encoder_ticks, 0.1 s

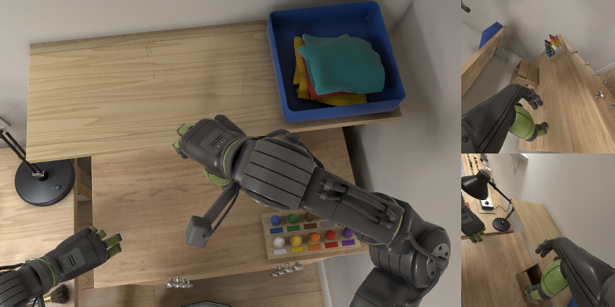R joints 103 42 -56 99 90 -97 26, 467 -154 440, 1 -1 -100, 84 54 1, 70, tips 15 4 124, 24 89 125, 6 89 125, -10 40 66, -22 39 60. L joints 70 58 -77 126 73 -46 -12, 420 96 157, 29 -8 -95, -22 96 -15, 35, tips 15 -22 125, 24 -72 125, 6 -72 125, -10 -40 66, -21 -39 59. Torso joints 469. Base. Camera 284 -144 1044, 31 -8 -95, -22 -98 1
3222,2526,1409,3171,3068,945,2340,70,15,4,124,24,89,125,6,89,125,-10,40,66,-22,39,60,2850,2704,1176,3480,2877,1527,1913,35,15,-22,125,24,-72,125,6,-72,125,-10,-40,66,-21,-39,59,469,0,0,2048

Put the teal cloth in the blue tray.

3220,2524,1409,3174,3069,947,2338,70,15,4,124,24,89,125,6,89,125,-10,40,66,-21,39,60,2849,2704,1175,3479,2877,1527,1913,35,15,-22,124,24,-71,126,7,-72,125,-10,-40,66,-21,-39,59,469,0,0,2048
